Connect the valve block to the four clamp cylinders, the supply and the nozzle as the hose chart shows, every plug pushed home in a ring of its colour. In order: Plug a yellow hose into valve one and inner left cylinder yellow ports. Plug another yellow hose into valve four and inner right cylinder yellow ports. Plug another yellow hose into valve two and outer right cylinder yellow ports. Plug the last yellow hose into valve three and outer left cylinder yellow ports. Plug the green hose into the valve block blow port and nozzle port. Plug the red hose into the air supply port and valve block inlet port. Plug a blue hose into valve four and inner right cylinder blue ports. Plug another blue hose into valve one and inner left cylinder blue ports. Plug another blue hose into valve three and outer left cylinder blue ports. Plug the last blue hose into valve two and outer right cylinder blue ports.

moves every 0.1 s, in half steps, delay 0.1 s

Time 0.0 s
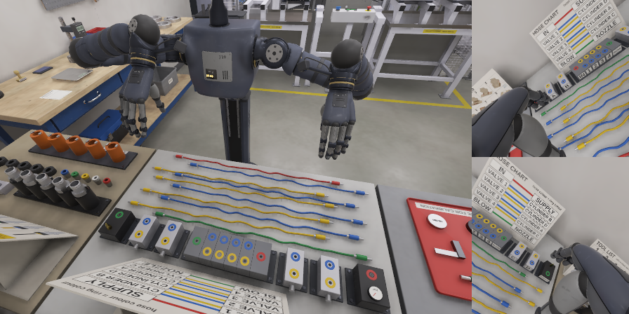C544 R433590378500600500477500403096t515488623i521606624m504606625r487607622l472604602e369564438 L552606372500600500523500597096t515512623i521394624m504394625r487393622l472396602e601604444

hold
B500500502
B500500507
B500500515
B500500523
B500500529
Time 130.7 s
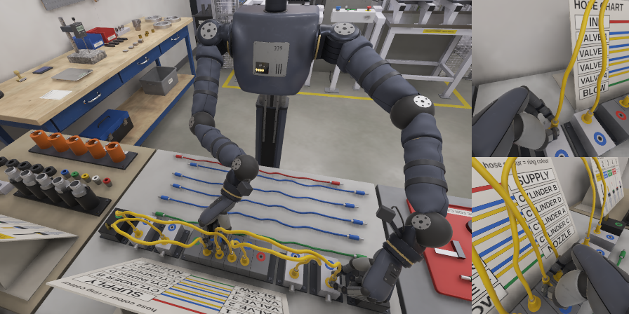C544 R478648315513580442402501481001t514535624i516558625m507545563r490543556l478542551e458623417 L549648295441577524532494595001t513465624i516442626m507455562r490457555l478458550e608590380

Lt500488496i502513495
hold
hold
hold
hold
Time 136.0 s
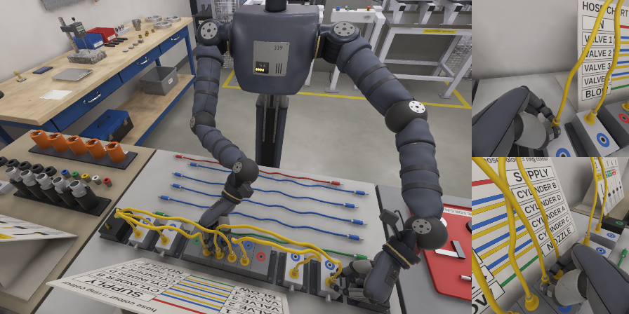C544 R477651315511579440402499480000t515536624i516558625m507545563r490543556l478542551e458624418 L550652295435573521528497596000t516464624i517443625m507455562r490457555l478458550e607595381

hold
R500508497t503527488i505474487r500500501l500499500 L497506500497500500500t500482493i502517493
R500500497504500498500t502517493i503484493m500500502r500500503l500499501 L497498500494500501500t500497499i500503499
R501492496t500502498i500498498m499499507r501497505l501499504 L497490500497500498500t501501500i501499500
R501482496t500495500i499504500m499499510r500498508l501498508 L496480502498500496500t501502500i501498500e517478500
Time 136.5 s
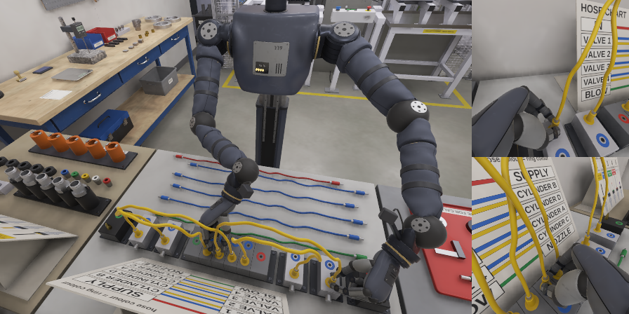C544 R477651315512580442402500480001t515536624i516558625m507545564r490543558l478541552e458624418 L549651295434573519528500596002t515466625i516442626m507455562r490457555l478458550e610595382

R502472497t500495500i499505500 L495472504498502496500t501503500i500497500e514472498
R501470498t501496501m500500505r500500504 L496472505498500496500i500497500
R501484498i499503501m500500502r500500502 L496484505t501502500m500500501r500500501
Rt500500501 Lt499501500i499499500m500500502r500501502l500501501
Rt500501500 Lm500502507r500502506l501502505
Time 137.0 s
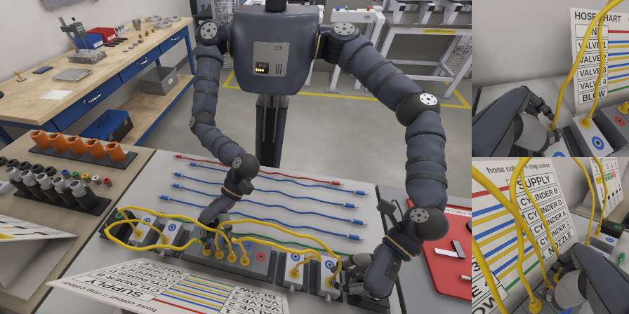C544 R478646314512580442402500480009t515530625i515564626m506544574r490541565l478539559e458622417 L549646296437575518528500596008t516469625i517438626m507455563r490457556l478458550e613590382

Lm500501508r500501504l501503505
R499500502 Lm500499505r500501507l501501506
Ri500499499 Lm500500502
L499500502m500500502r500501504l500500503
hold
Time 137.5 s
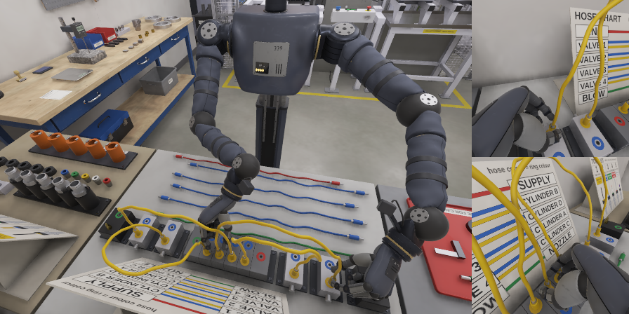C544 R478646314512580442402500480007t515531625i515563625m506544574r490541566l478539559e458622417 L548646296437575518528500596007t515469625i516438626m507457571r490460565l479461558e613590382

Lm500500502l500500501
Lm500500502
hold
hold
Ri500500501
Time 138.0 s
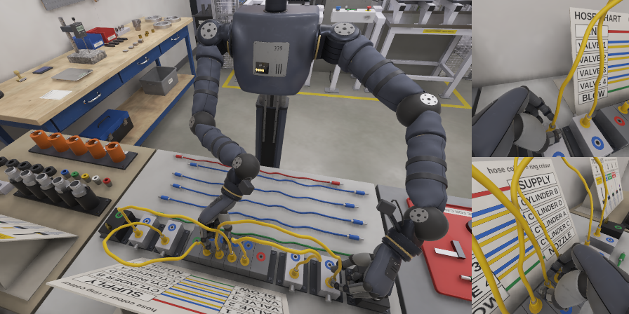C544 R478646314512580442402500480007t515531625i515563625m506544574r490541566l478539559e458622417 L549646296437575518528500596007t515469625i516438626m507457574r490460566l479461559e613590382

hold
hold
hold
hold
hold
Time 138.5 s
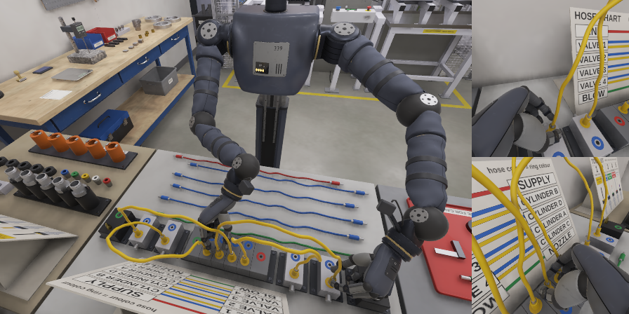C544 R478646314512580442402500480007t515531625i515563626m506544574r490541566l478539559e458622417 L549646296437575518528500596007t515469625i516438626m507456574r490460566l479461559e613590382

hold
Ri500500499
Rt500506500i501492500 Lt499494500i500506500
R501500498i501494500 L497498500
Rt500506500i501493500 Lt500494500i501506500
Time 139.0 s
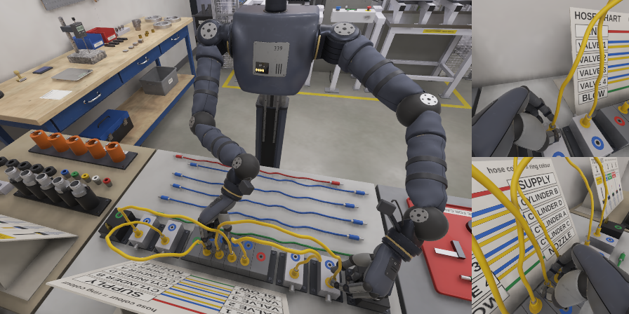C544 R478646314512580442402500480001t515535625i516558626m506544574r490541566l478539559e458622417 L548646296437575518528500596001t515465625i516442626m507456574r490460566l479461559e613590382

R501500498t500505500i501493499 L498500499t501494500i501506500
R498500499i500497500 Lt500494500i501506500
R496502502t500508497i501491497 L501502498t500497499i500504499
R495506504499502502500t501515495i502484495m500500497r500500497l501500498 L504506498498500499500t501489496i502512496r500499499
R496512505499502504500t502520493i504479492 L504514498496500499500t502482494i503517494m500500497r500500497l500500497
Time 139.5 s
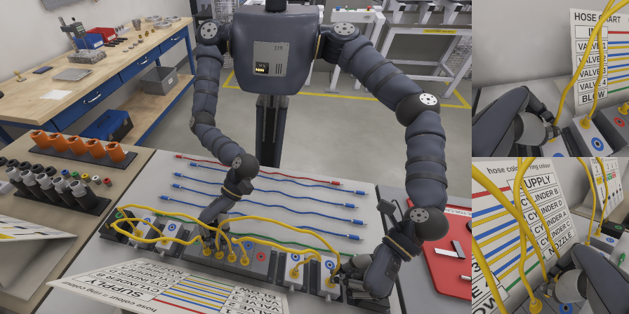C544 R477646314511580441402499481000t515537625i516555626m506544573r490541565l478539559e458622417 L548646296437575518528500596000t515465626i517448626m507456574r490460565l479461559e613590382

R498516503498500506500t502521493i504479492m500500497r500500497l501501497 L504518498494500501500t502474491i504521491l501500497
Rt501523491i504478490m500500497r500500497 Lt502471489i504523489m500500497r500500497
Rt502525490i505476489m500500497l500500498 Lm500500497r500500497l501499498
Ri505475489m500500497r500500497l500500498 Lm500500497l500500498
Rm500500497l500500498 Lm500500497r500500497l500500498
